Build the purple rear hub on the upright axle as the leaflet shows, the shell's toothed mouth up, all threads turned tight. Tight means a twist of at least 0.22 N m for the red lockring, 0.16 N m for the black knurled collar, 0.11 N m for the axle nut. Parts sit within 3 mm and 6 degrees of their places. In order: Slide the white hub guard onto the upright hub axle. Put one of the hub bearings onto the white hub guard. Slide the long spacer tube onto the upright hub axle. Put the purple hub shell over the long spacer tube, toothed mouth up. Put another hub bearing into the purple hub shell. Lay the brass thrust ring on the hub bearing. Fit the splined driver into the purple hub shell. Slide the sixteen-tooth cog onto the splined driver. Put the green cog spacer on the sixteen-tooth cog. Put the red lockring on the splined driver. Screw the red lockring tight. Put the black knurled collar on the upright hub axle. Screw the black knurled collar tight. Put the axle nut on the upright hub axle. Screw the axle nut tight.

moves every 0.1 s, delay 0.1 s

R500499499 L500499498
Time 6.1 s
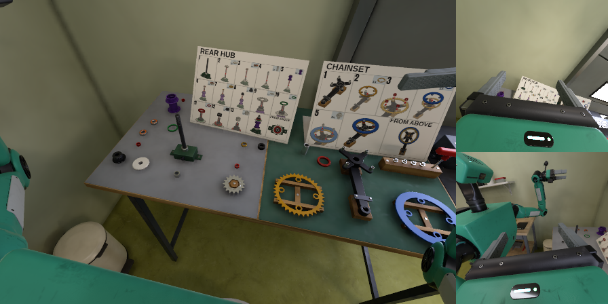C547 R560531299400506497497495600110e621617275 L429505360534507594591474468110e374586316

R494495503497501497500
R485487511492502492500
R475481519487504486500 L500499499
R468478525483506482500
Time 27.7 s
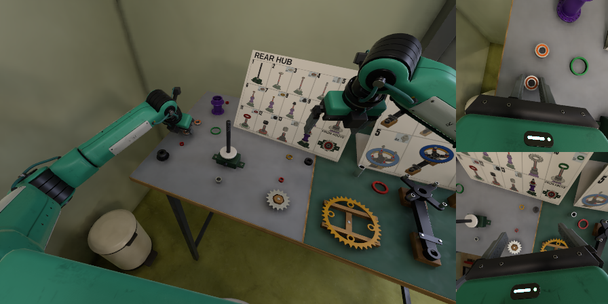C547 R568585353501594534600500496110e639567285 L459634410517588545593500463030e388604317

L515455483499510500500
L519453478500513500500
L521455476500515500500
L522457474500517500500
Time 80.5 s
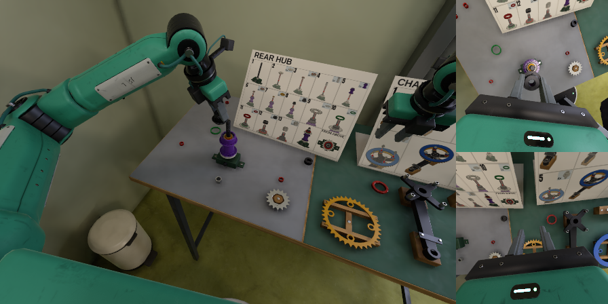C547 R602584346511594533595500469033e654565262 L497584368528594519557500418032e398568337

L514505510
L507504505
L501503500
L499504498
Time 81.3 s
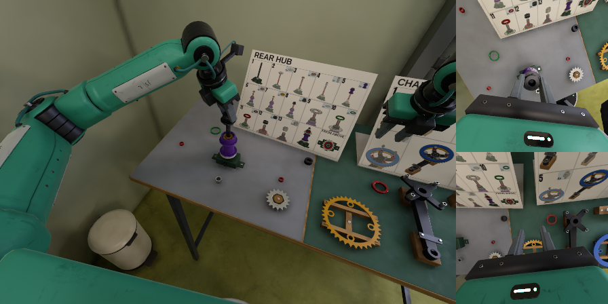C547 R602584346510594533595500469033e654565262 L502588372527594519557500418032e403570339

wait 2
L500499499
L500505499
L500517499
L499525500
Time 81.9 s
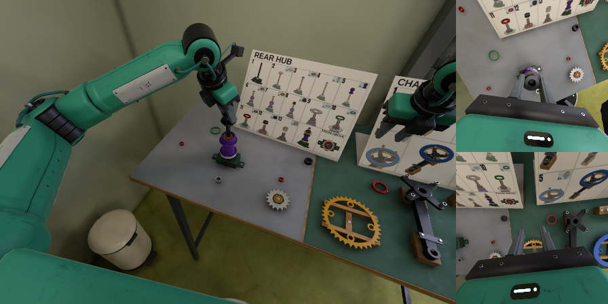C547 R602584346511594533595500469033e654565262 L502590372527594519557500418032e403570339

L499527500
L500522499
L500516499
L500510499
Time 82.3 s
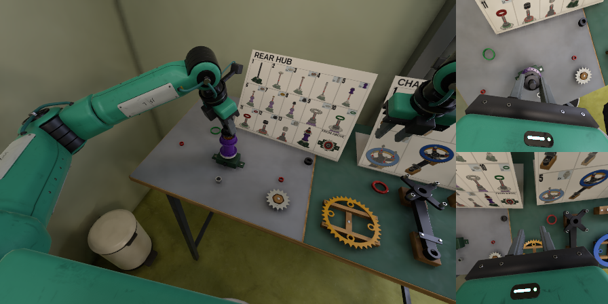C547 R602584346511594533595500469033e654565262 L502600372527594519557500418032e402576338

L500508499
L500506499
hold
hold
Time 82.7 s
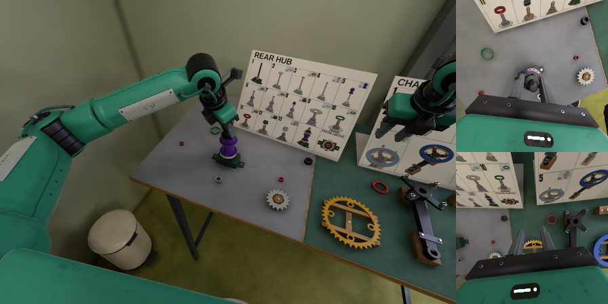C547 R602584346511594533595500469033e654565262 L502603372528594519557500418032e401578337

hold
L499501500500500500511
L499500500500500500515
hold
L500496498
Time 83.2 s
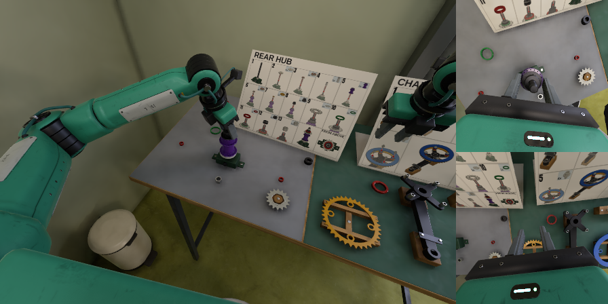C547 R602585346510594532595500469033e654565262 L502603372527594519557500418047e401578337

L501485497
L505475496500501500507
L521475496500504500500
L538484497500507500506
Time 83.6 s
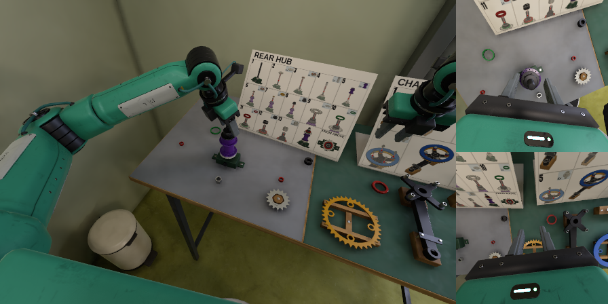C547 R602584346511594533595500469033e654565262 L503598371528594519557500418054e402575338

L548498498500509500500
L550509498500509500508
L547516493500509500500
L544519485501509499508
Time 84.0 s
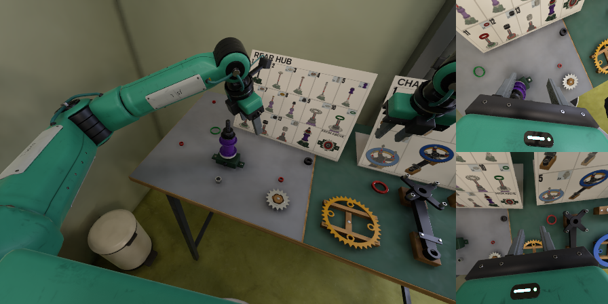C547 R602585346510594533595500469033e653565262 L521596371529594515547500412068e419574343

L536521474501510499500
L527522464500510499506
L515521456500510499500
L506519452500509500506
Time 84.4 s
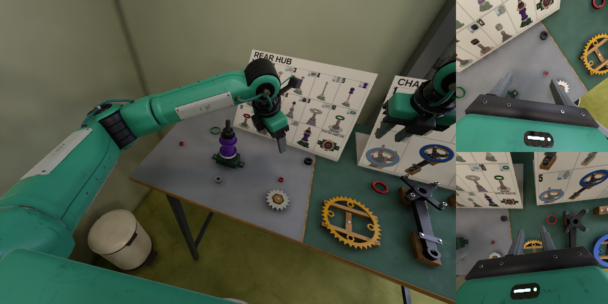C547 R602585346510594533595500469033e653565262 L538605361531594511534500406082e431579344

L499519451500508500500
L497522452500508499504
L496527456500507499500
L496531463499506500500
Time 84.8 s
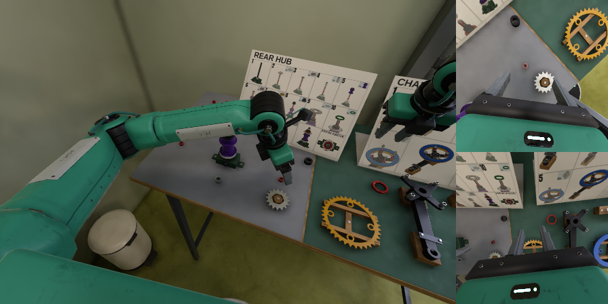C547 R602584346510594533595500469033e654565262 L539615341533594508521500402092e431585343

L498530476499504500500
L499525488
L498514495
hold
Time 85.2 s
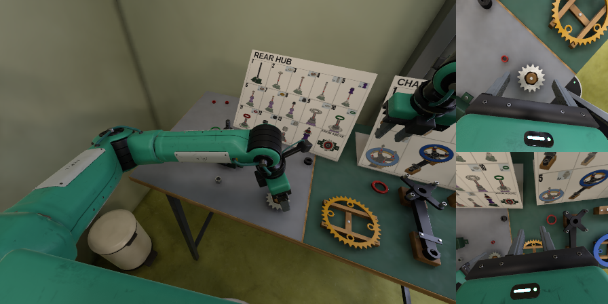C547 R602585346510594533595500469033e654565262 L539627330533594505516500401092e430593340

hold
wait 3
L498499500
hold
hold
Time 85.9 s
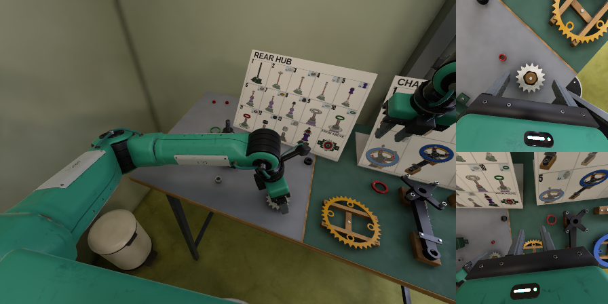C547 R602585346510594533595500469033e654565262 L538628330533594505516500401092e430594340

hold
L500502500500504500500
L500505500500507500500
L500508500500509500500
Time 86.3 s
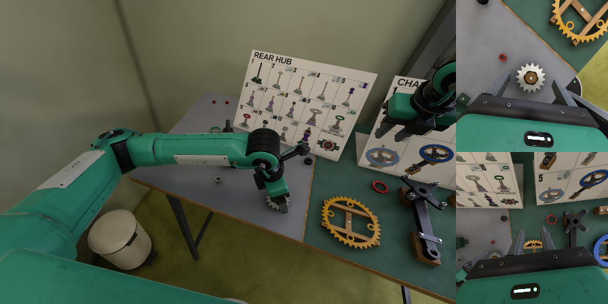C547 R602585346510594533595500469033e654565262 L538629330533594504513500401092e429594340

L500511500500510500497
L500513500500507500500
L499512499500503500500
L499507499
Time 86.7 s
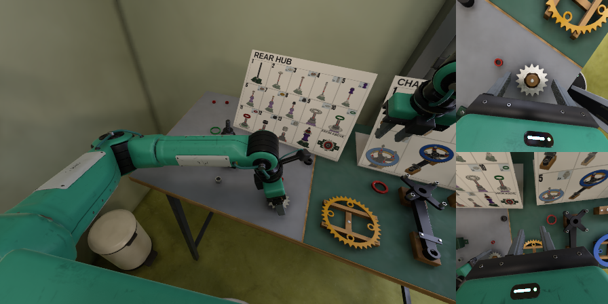C547 R602585346510594533595500469033e654565262 L539633330533594500501500400089e429595339

hold
hold
L499499499501500499492
hold
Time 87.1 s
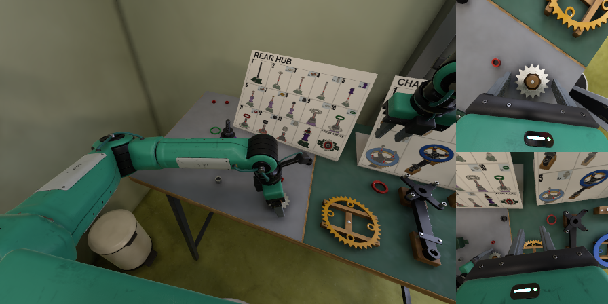C547 R602585346510594533595500469033e654565262 L539635330533594500500500400089e429596339

L498499499500500500500
hold
hold
hold
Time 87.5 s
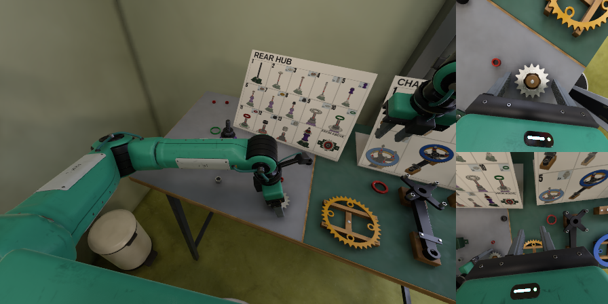C547 R602585346510594533595500469033e654565262 L539635330534594500500500400081e429596338

L499499499500500500460
L499499499500500500460
L499499499500500500490
L499499499500500500490
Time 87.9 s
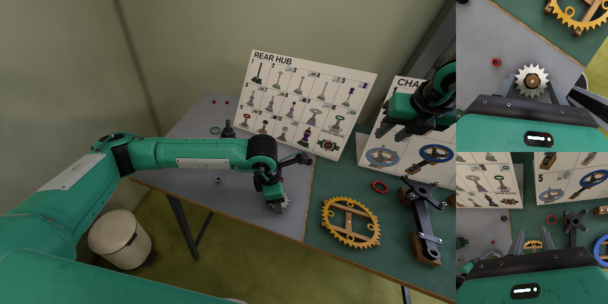C547 R602585346510594533595500469033e654565262 L539635330534594500500500400068e429596338

L499499500500500500490
hold
L499499499
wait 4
L498484500
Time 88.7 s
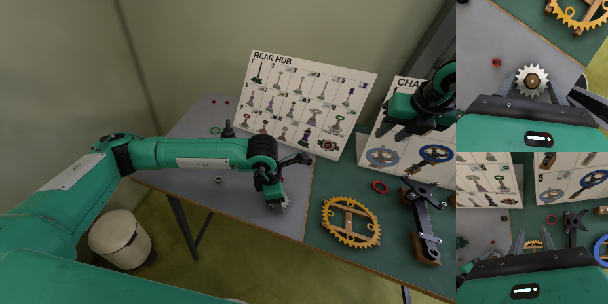C547 R602585346510594533595500469033e654565262 L539635330533594500500500400068e429596339

L496468500500499500500
L492454502500496500500
L487448503500493500500
L480447505500489500500
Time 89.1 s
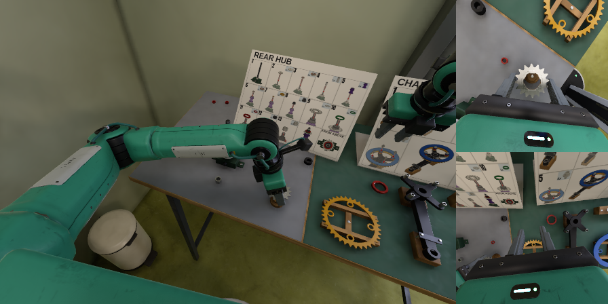C547 R602585346510594533595500469033e653565262 L537621331534594501504500400068e428590341

L472451507500485500500
L464457509500481500500
L457463512500477500500
L452470514500473501500
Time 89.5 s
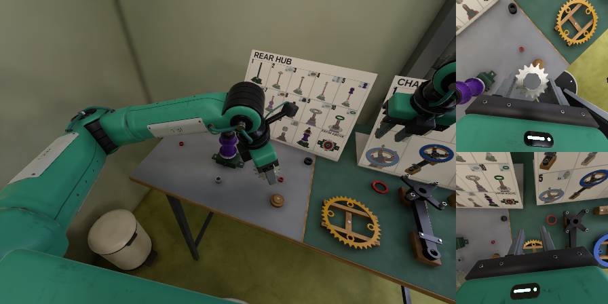C547 R602585346510594533595500469033e653565262 L524601335533594509528500404068e421580343

L448477515500470501500
L447481519500468501500
L448484524500468500500
L458488534500470500500
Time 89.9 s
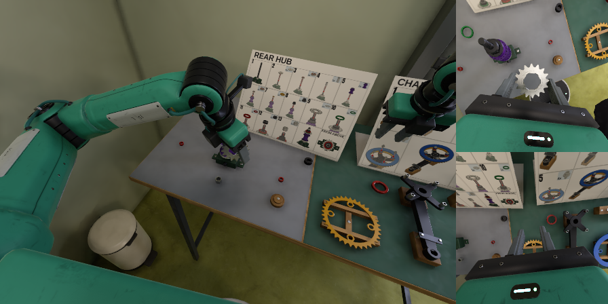C547 R602585346510594533595500469033e654565262 L503592342526594522566500425068e405573340

L471491542500474501500
L488496540500483501500
L502500530500492500500
L505501516
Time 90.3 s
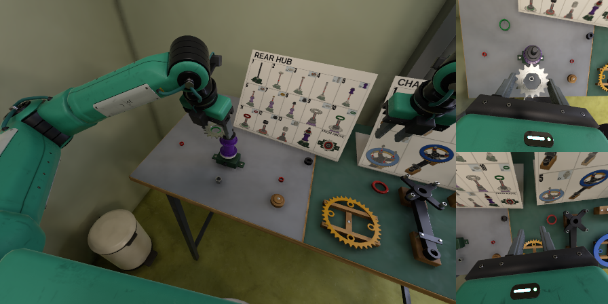C547 R602585346511594533595500469033e654565262 L494589358517594528586499449068e397570337

hold
hold
hold
L499500499
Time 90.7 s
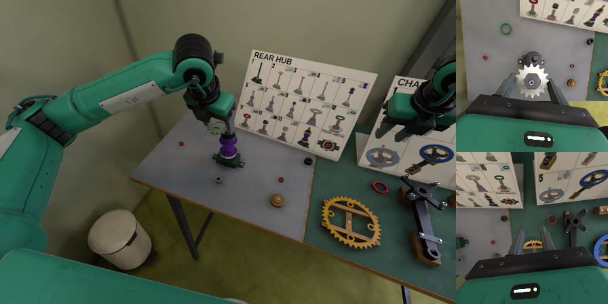C547 R602584346510594533595500469033e654565262 L495589361517594529587499450068e399570337

hold
L500500499
L500500499
hold
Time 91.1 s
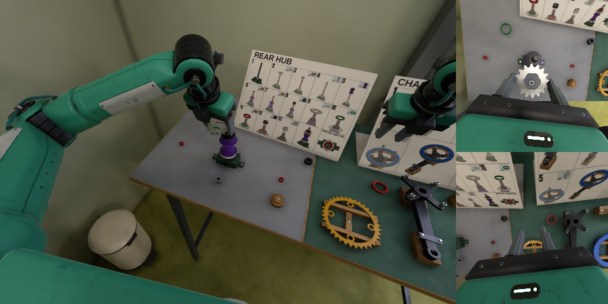C547 R602585346510594533595500469033e654565262 L495589361517594529587499450068e399571337

hold
hold
L505500507
L511502516
L514505522
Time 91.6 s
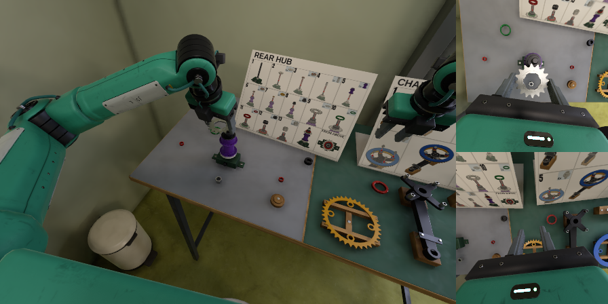C547 R602584346511594533595500469033e654565262 L496590363517594529587499450068e400571338

L513509522
L509515514501500500500
L504520506e501508499
L500519501e499507498
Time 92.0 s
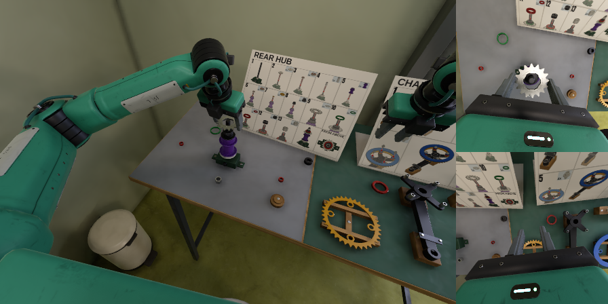C547 R602585346510594533595500469033e654565262 L501595371517594529587500450068e405572339

L499514499
L499508498
L499502499
hold
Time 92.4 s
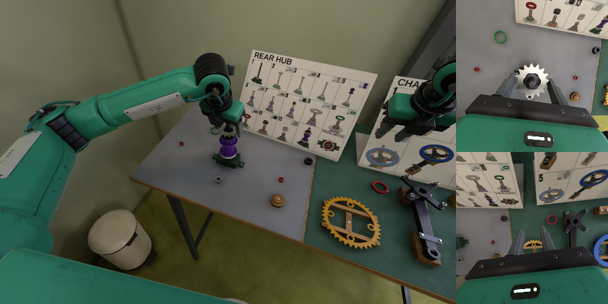C547 R602585346511594533595500469033e654565262 L501601371517594529587500450068e404575339

hold
hold
hold
L499498499
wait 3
L499500499
L499502499
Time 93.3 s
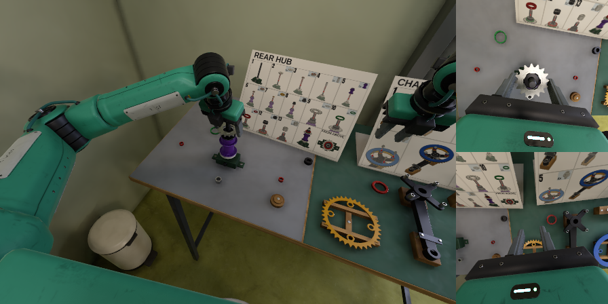C547 R602585346510594533595500469033e654565262 L501601371517594529587500450068e404575339

L499504499
L499505499
L499505499
L499505499
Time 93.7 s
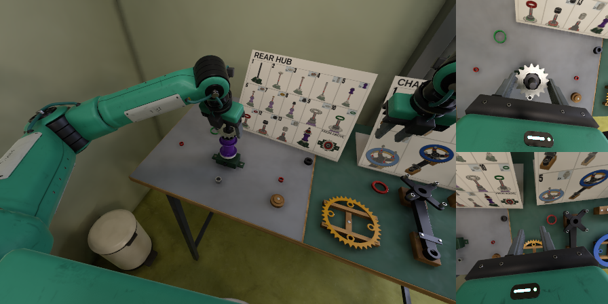C547 R602585346510594533595500469033e654565262 L501602371517594529587500450068e404576338

L499505499
L499505498
L499505498
L499505499
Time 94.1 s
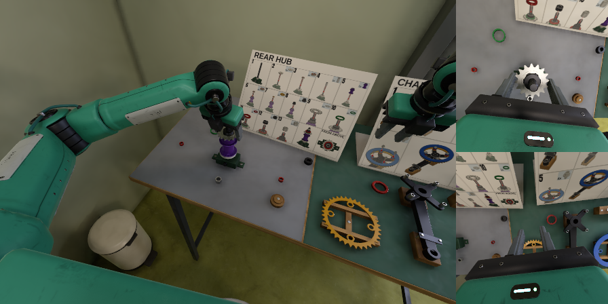C547 R602585346510594533595500469033e654565262 L501605371517594529587500450068e404577338

L499505499
L499505499
L499507499
L499499499500500500500
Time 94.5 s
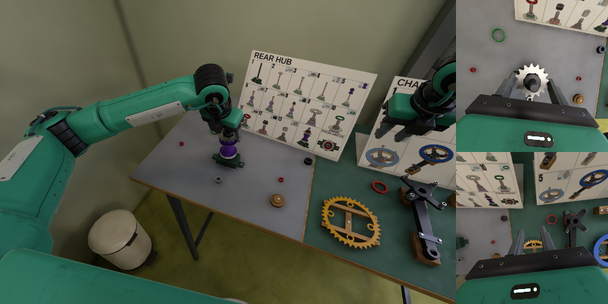C547 R602585346510594533595500469033e654565262 L501606372517594530587500450068e403578338

hold
hold
hold
hold
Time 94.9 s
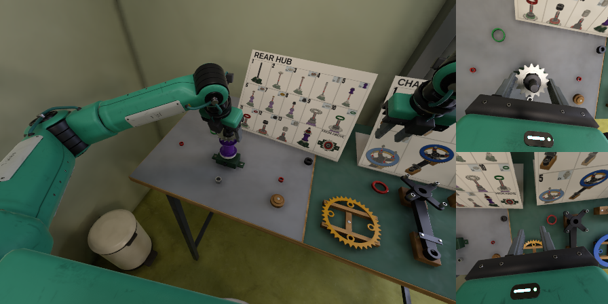C547 R602585346510594532595500469033e654565262 L501606371517594530587500450068e403578338

hold
hold
L500500499499500500518
hold
hold
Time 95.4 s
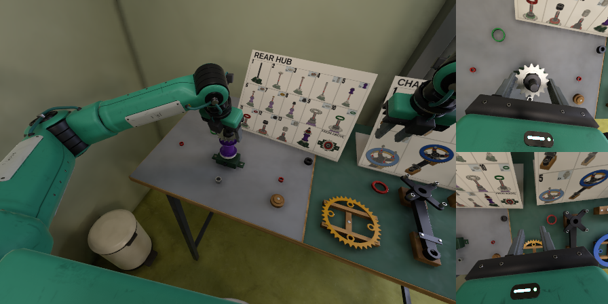C547 R602585346510594533595500469033e654565262 L501606371517594529587499450070e403578338

L499499499
L498494500
L496482502500498500500
L492473509501495500493
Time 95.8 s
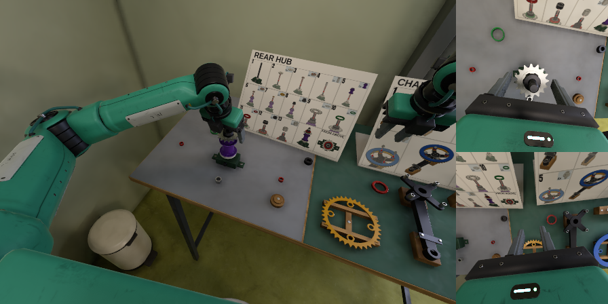C547 R602585346510594533595500469033e654565262 L501606371517594529587499450086e403578338

L488476526501490501500
L485486543501485500494
L484499551501483500500
L484511551501483500495
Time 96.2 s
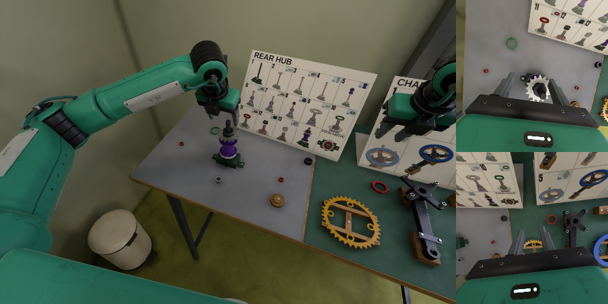C547 R602585346511594533595500469033e654565262 L497597382513594532593500463073e404573340

L485521548501484500500
L487529544502485500500
L489537537502487500500
L491545528502490500496
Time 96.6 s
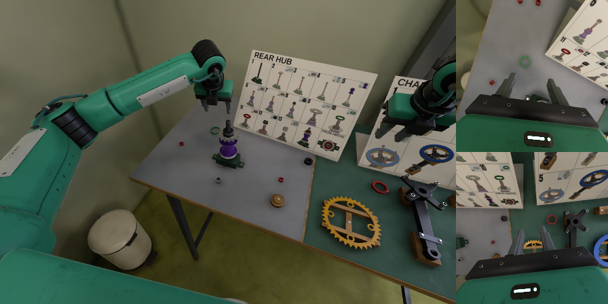C547 R602585346511594533595500469033e654565262 L491605403505594534599500486068e408574340

L493550519501493500500
L495549512501496500500
L497541505501498500500
L499529500
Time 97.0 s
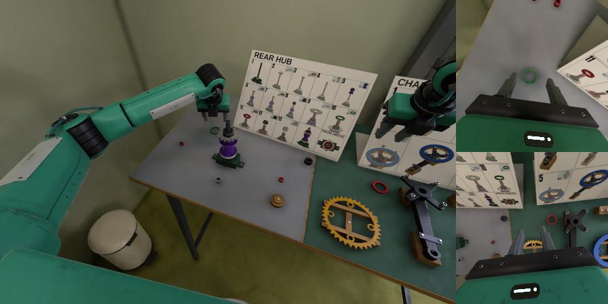C547 R602585346511594533595500469033e654565261 L488625412501593536600500497064e411582339

L500514499
hold
L499499499
hold
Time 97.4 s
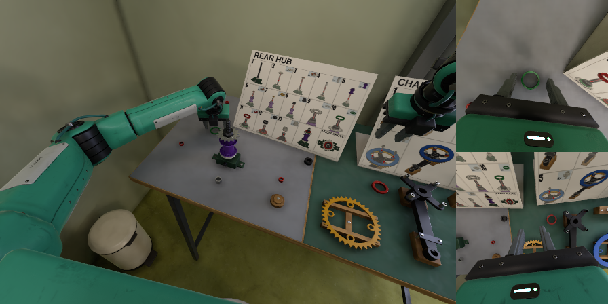C547 R602585346510594533595500469033e654565262 L488632413500593536600500497064e412586338

L499500499
L499502499
L499504499
L498505500
L498505500
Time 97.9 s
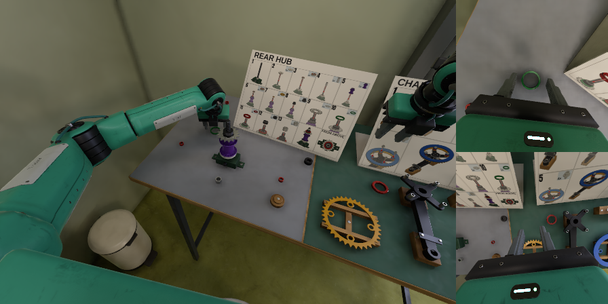C547 R602585346510594533595500469033e654565262 L488633413500593536600501497064e412586338

L499505500
L499505499
L499505499
L499505499
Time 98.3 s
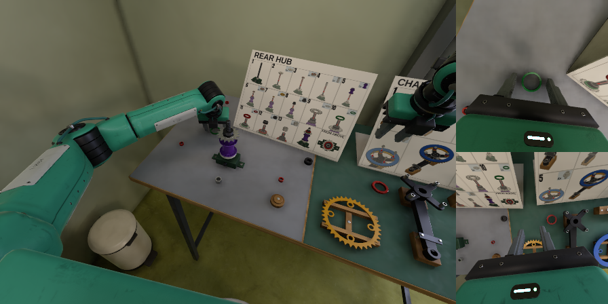C547 R602585346510594533595500469033e654565262 L487636413500593536600500497064e412587338

L499499499
hold
hold
hold
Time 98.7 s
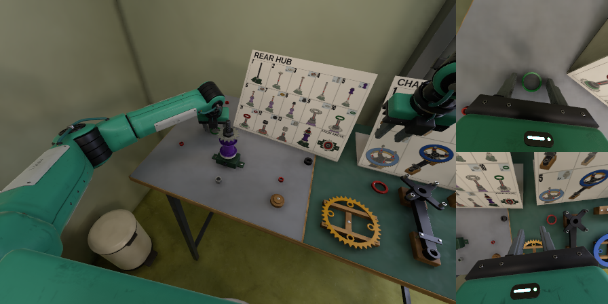C547 R602585346510594533595500469033e654565262 L487636413501593536600500497064e412587338

hold
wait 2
L499498499500500500490
hold
hold
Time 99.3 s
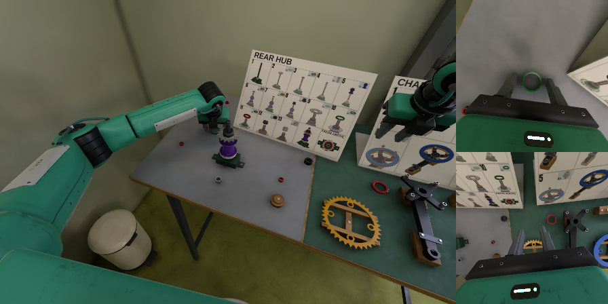C547 R602585346510594533595500469033e654565262 L487636413501593536600500497061e412587338

hold
L499499499500500500460
L499499499500500500460
L500499499500500500490
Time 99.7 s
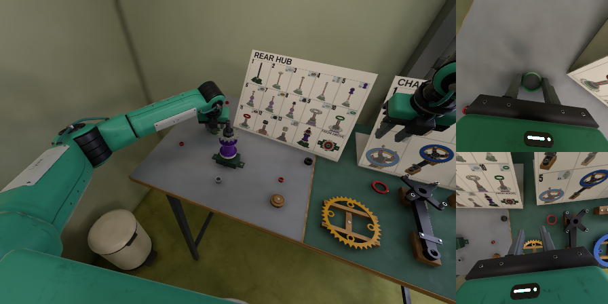C547 R602585346510594533595500469033e654565262 L487636413500593536600500497043e412587338

L500499499500500500490
L499499499500500499490
hold
L499499499
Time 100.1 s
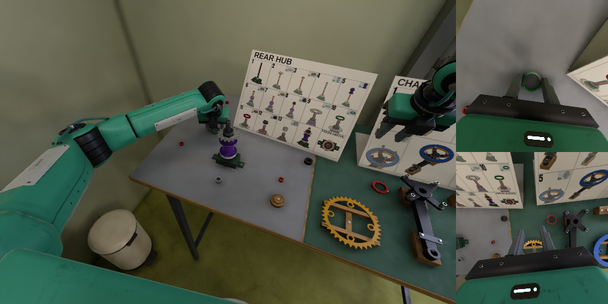C547 R602585346510594533595500469033e654565262 L487636413501593536600500497043e412587338

hold
hold
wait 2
L500484498500501500500
L501467495500504500500
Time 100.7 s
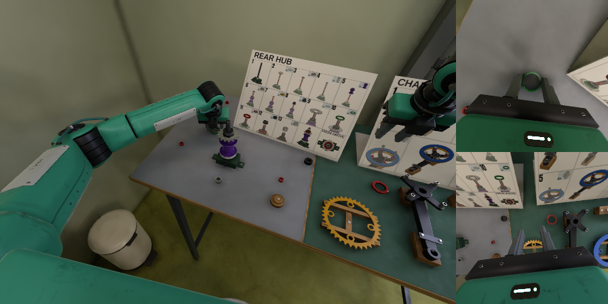C547 R602585346510594533595500469033e654565262 L487636413501593536600500497043e411587338

L503454489500508500500
L505449483500512500500
L507448479500516500500
L508451476500519500500
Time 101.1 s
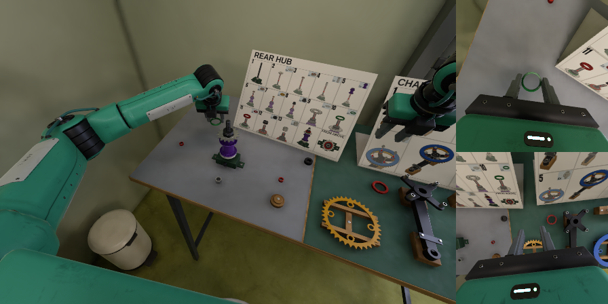C547 R602585346510594533595500469033e654565262 L489619409505593536599500487043e408580339

L509455474500519500500
L509458472499519500500
L512460466499519500500
L513464459499518500500
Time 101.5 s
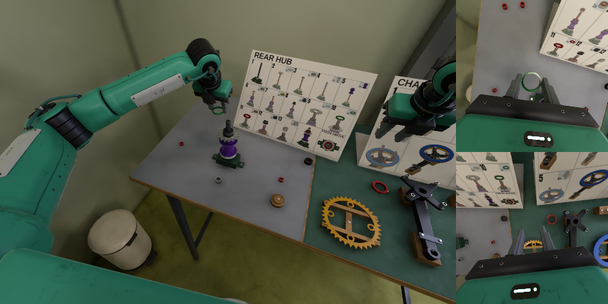C547 R602585346510594533595500469033e654565262 L493599399515593533592500460043e405573339

L515473453500514500500
L515481451500510500500
L513491457499506500500
L509497468499503500500
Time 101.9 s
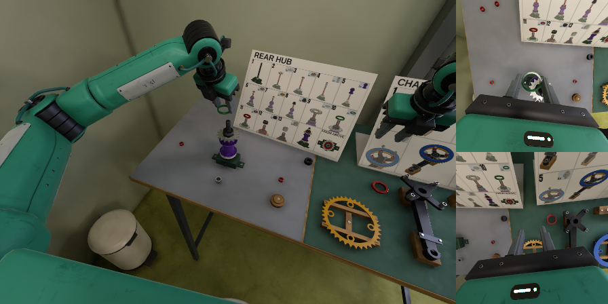C547 R602585346510594533595500469033e654565262 L499587380521593530581501441043e404569340

L505500482
hold
hold
hold
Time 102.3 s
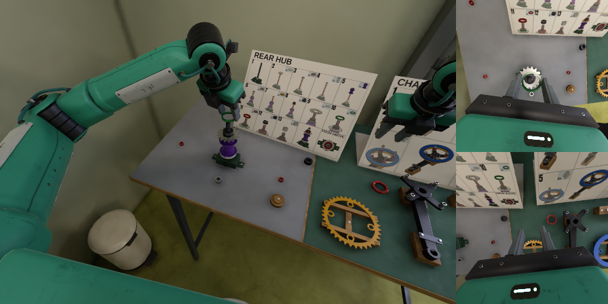C547 R602585346510594533595500469033e654565262 L502587372522593529579500439043e405569340

L498511499
L497523499
L497527499
L498523499
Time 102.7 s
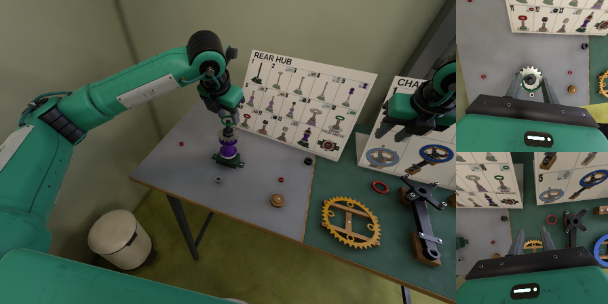C547 R602585346510594533595500469033e654565262 L502592372522593529580500439043e404571339

L499518498
L500514498
L500512499
L499510499
